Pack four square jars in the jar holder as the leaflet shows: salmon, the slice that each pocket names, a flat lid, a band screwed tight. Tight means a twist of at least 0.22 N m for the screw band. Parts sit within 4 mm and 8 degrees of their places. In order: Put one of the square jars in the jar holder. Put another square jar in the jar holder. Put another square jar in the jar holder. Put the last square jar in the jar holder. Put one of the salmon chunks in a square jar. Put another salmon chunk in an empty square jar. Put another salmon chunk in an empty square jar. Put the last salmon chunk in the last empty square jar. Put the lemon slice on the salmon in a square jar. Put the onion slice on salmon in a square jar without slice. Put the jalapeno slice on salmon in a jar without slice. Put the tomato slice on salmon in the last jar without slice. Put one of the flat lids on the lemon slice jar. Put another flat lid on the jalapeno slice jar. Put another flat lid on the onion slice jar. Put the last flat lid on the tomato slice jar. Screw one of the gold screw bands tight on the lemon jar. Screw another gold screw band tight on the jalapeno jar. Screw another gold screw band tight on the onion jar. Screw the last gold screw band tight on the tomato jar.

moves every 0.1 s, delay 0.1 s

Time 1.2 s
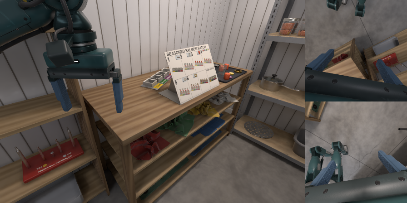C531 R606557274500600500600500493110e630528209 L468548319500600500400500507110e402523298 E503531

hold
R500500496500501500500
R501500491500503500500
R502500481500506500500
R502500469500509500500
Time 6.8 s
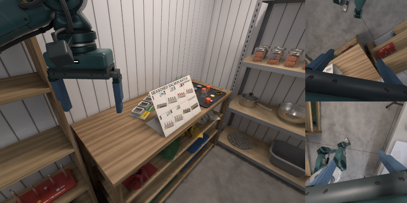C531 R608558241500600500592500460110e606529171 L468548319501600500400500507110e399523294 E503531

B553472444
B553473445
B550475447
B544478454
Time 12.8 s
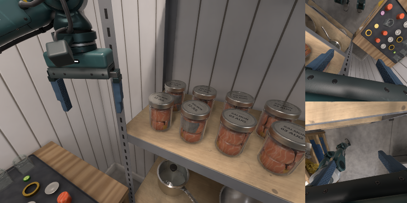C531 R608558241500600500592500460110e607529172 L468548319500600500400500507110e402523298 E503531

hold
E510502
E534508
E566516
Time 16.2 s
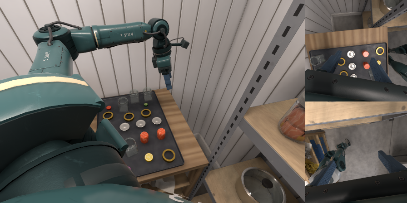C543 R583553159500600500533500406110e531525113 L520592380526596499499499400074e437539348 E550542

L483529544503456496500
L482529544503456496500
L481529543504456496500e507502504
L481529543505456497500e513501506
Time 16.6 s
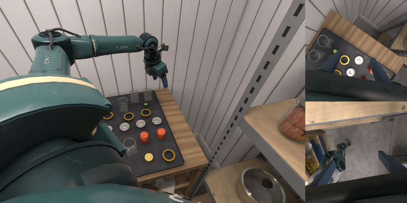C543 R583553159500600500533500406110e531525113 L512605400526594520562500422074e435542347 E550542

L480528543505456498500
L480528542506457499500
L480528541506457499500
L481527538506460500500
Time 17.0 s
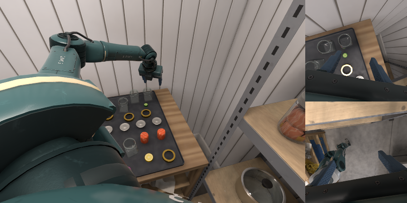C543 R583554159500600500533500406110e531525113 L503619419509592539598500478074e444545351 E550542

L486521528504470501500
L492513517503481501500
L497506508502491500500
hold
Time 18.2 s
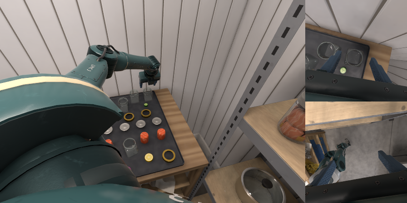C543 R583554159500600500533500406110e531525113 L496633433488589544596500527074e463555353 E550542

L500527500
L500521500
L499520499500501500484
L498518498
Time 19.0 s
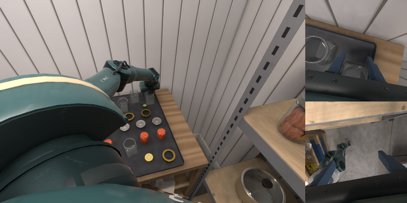C543 R583554159500600500533500406110e531525113 L495649433488589544596500527054e471565351 E550542

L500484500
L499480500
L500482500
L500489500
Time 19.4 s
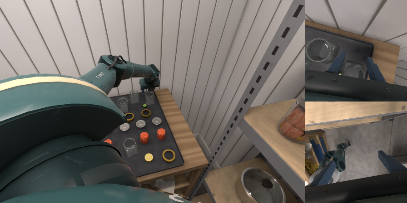C543 R583554159500600500533500406110e531525113 L495643433488589544596500527054e467560352 E550542

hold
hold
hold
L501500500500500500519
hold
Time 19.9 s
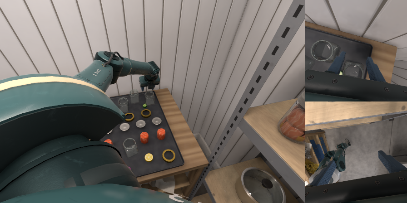C543 R583554159500600500533500406110e531525113 L495641433488589544596500527054e466558353 E550542

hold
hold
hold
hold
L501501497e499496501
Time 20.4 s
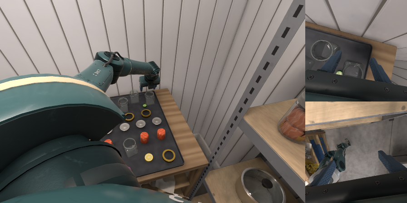C543 R583554159500600500533500406110e531525113 L496641433488589544596500527073e466558353 E550542

L503504491e496494501
L505508485
L507514478500501500500
L506518480500501500503
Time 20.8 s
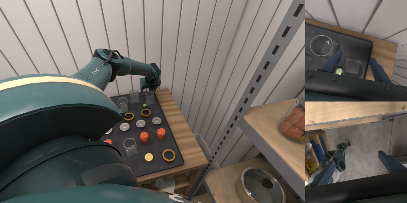C543 R583553159500600500533500406110e531525113 L497642430488589544596500527073e464556353 E550542

L504517489
L502513496
L500505500500500500495
L500501500
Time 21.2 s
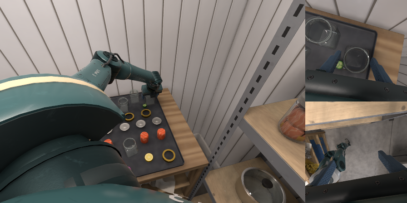C543 R583553159500600500533500406110e531525113 L499649424488589544597500526076e464558353 E550542

hold
L500500500500500500482
hold
hold
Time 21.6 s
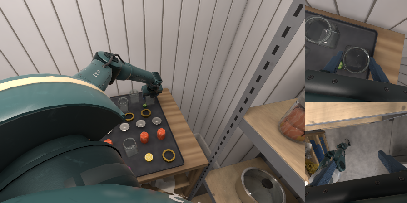C543 R583554159500600500533500406110e531525113 L499649424488589544597500526067e464558353 E550542

hold
L500495500
L500487500500500500494
L500481500
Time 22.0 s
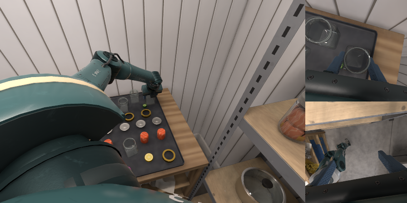C543 R583553159500600500533500406110e531525113 L499648424488589544597500526058e464558352 E550542

L500479500
L500484500
hold
L500498500
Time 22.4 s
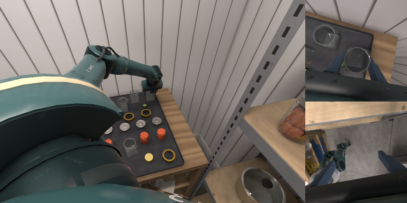C543 R583553159500600500533500406110e531525113 L499641424488589544597500526058e460554353 E550542

hold
hold
L500492500
L499482499
L494469498
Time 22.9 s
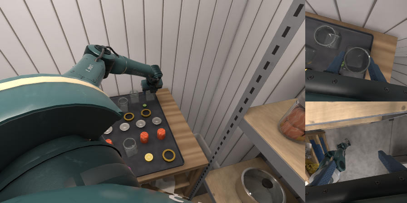C543 R583553159500600500533500406110e531525113 L499640424488589544597500526058e459553353 E550542

L487461497500499500500
L475463494500497500500
L463471491500497500500
L455482489499496500500
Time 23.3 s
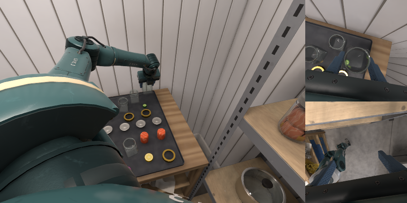C543 R583554159500600500533500406110e531525113 L492624422487589544596500528058e448546352 E550542

L451492488499496500500
L450498488500496500500
L450499488500496500500
L449500487500496500500
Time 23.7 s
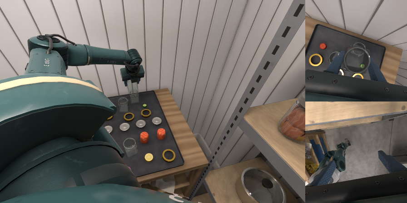C543 R583553159500600500533500406110e531525113 L471619418485589543594500533058e429544344 E550542

L449500487500496500500
L450500488500496500500
Re500500500 L450500488500496500500e474501475
L449500487499496500500e475503473
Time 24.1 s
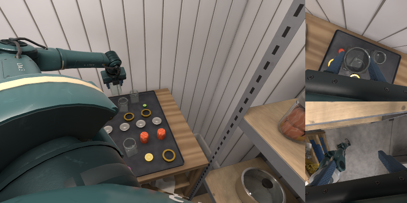C543 R583553159500600500533500406110e531525113 L449619413483589542592499539058e415543334 E550542

L450500487500496500500
L449500487500495501500
L449499488500495501500
L450499488500496500500e485500476
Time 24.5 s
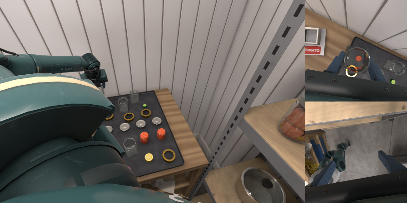C543 R583554159500600500533500406110e531525113 L429619408480589541590500544058e405543322 E550542

L450500488500496500500e486501476
L450501487500496500500e489501480
L449501487500496500500e490501480
L450504488500496500500e493502484
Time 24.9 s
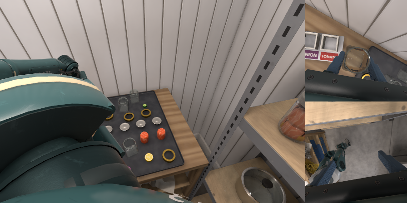C543 R583553159500600500533500406110e531525113 L403619402477589539586500551058e399543312 E550542

L452509488500496501500
L457517489500496500500
L463523490500497500500
L477521495
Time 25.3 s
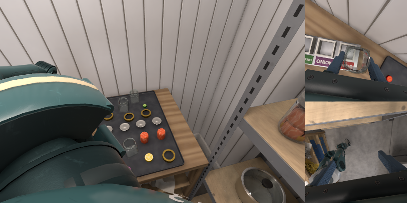C543 R583554159500600500533500406110e531525113 L381624398475589538583500556058e397545308 E550542

L490517498500499501500
L499509499
hold
L501499500
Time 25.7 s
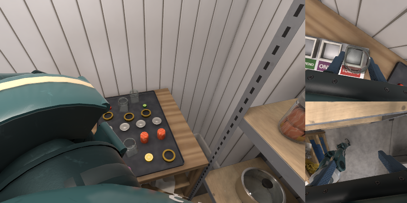C543 R583553159500600500533500406110e531525113 L375632396474589537582500557058e398547309 E550542

hold
L500500500
L500506501e501506501
L500513502
L500520502
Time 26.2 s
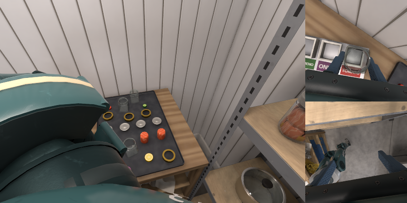C543 R583554159500600500533500406110e531525113 L375632396474589537582500557058e398548310 E550542

L499523502
L500521502
L500518500
L501515499500500499500
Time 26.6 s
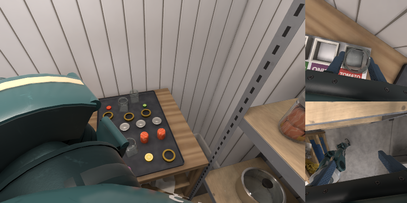C543 R583553159500600500533500406110e531525113 L375642397473589537582500558058e401553314 E550542

L501511500
L501506500
L501502500500500500514
L501501500500500500509
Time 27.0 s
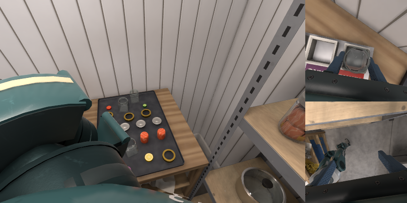C543 R583553159500600500533500406110e531525113 L375647397474589537582500558058e402555316 E550542

hold
hold
hold
hold
hold
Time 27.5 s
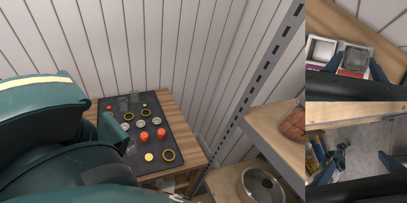C543 R583553159500600500533500406110e531525113 L375647397474589537582500558067e402555316 E550542

L499492500
L499482500e494492492
L500469499e491485488
L504460501e490481486
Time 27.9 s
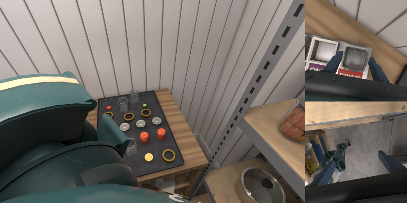C543 R583554159500600500533500406110e531525113 L375642397474589537582500558067e401554315 E550542

L518464506499503499500
L533475512498505499507
L544488516498505499500
L549498517498506498500e508499515
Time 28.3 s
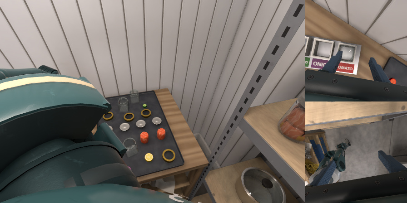C543 R583553159500600500533500406110e531525113 L385628401476590537584500554073e398546312 E550542

L550501516497506498500
L550500516497506498500
L550500517497506498500
L549501516498506499500
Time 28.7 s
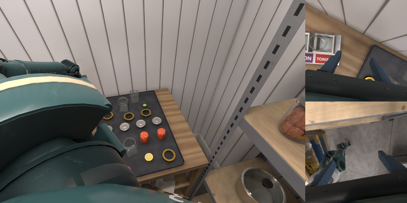C543 R583553159500600500533500406110e531525113 L408628407482592535589500545074e403545320 E550542

L549501516498506499500
L549500516497506498500
L550499516497507499500
L549500516497506499500
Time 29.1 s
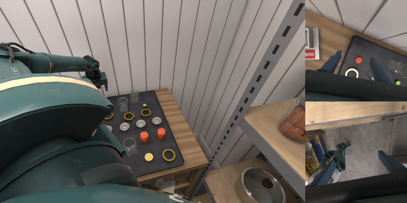C543 R583553159500600500533500406110e531525113 L430628414487594532593500537074e412544331 E550542

L549500516497506499500
L549500516497506499500
L548501516498506499500e535497525
L549502516498506499500e540497523
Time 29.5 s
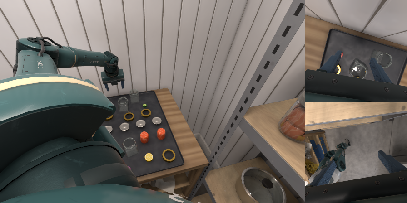C543 R583553159500600500533500406110e531525113 L449628420491595529596500529074e425544342 E550542

L547503516498506499500e542502521
L542507514497506499500e541507516
L531508510498504499500e533508512
L517509506499502500500
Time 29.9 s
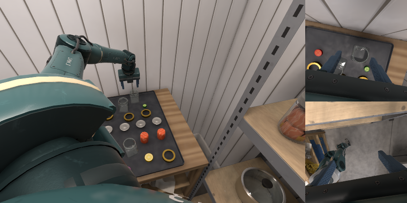C543 R583554159500600500533500406110e531525113 L472631427495597525598500519074e444545351 E550542

L507505503
hold
L500500500
hold
L500501500
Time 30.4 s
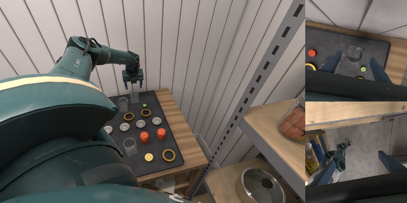C543 R583554159500600500533500406110e531525113 L475633428495597525598500518074e450547352 E550542

L499505500
L499511501
L499518501501501500500
L500522500500501500496
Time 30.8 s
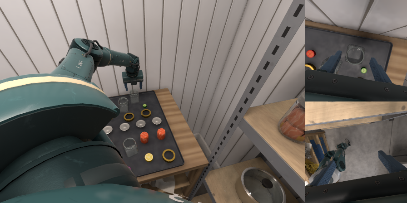C543 R583554159500600500533500406110e531525113 L475637428495597525598500518074e451549352 E550542

L500523500500500500500
L500522501
L500518501
L499513500
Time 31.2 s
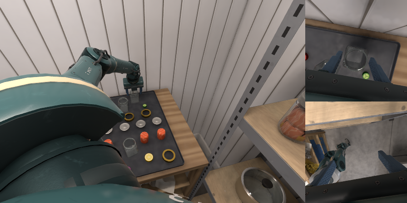C543 R583554159500600500533500406110e531525113 L475647428495597525598500518070e456555352 E550542

L500506500
hold
L500500500
L500500500500500500484
hold
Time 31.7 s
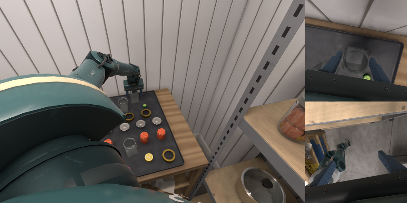C543 R583554159500600500533500406110e531525113 L475649428495597526598500518070e458558352 E550542

L500500500
hold
L500499500
L500492500
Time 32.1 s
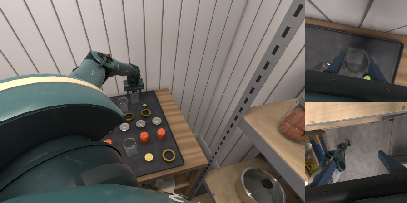C543 R583554159500600500533500406110e531525113 L475649428496597526598500518058e458558352 E550542

L500482500500500500495
L500467500
L499455500
L499451499
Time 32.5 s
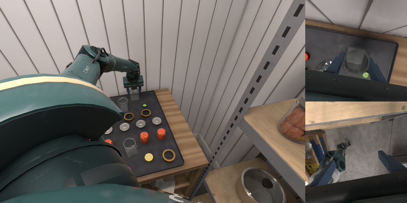C543 R583553159500600500533500406110e531525113 L475644428495597526598500518058e453552352 E550542

L500453499
L501464500
L501478500
L500489500
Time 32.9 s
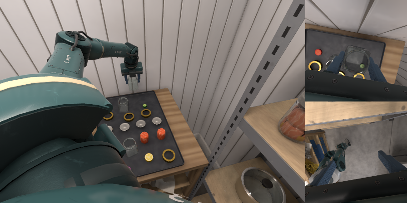C543 R583554159500600500533500406110e531525113 L474623428496596526598500517058e445543351 E550542

hold
hold
hold
L503500492
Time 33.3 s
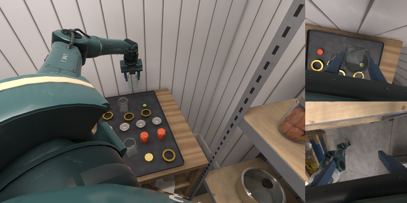C543 R583554159500600500533500406110e531525113 L474619428495597526598500517058e444542351 E550542

L505500481
L508500468
L510500459
L509499464
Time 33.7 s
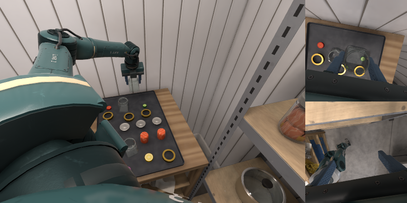C543 R583554159500600500533500406110e531525113 L477619418495596526598500517058e437541348 E550542

L507499476
L504500489
L501500497
hold
